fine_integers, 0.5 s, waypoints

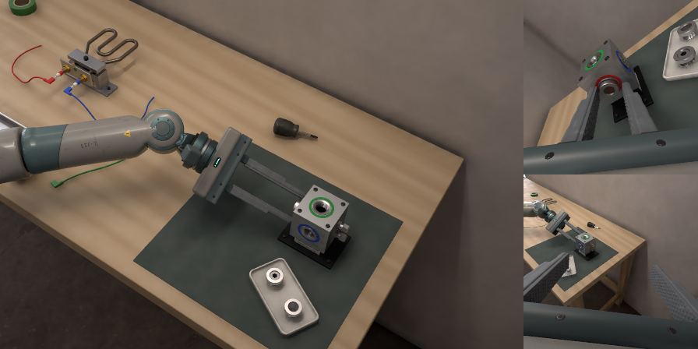R 439 -563 335, 73 54 -43, 57 -82 -7, 128. L 695 -172 63, 13 -94 -32, -85 6 -53, 37. Camera 125 -377 906, 56 26 -78, 48 -87 5
43929,-56281,33456,-22877,-6639,-14105,12800,69540,-17198,6350,11786,-18894,14573,3671

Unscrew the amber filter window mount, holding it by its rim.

43908,-56297,33464,-22884,-6655,-14114,12800,69562,-17255,6384,9846,-20634,17452,274
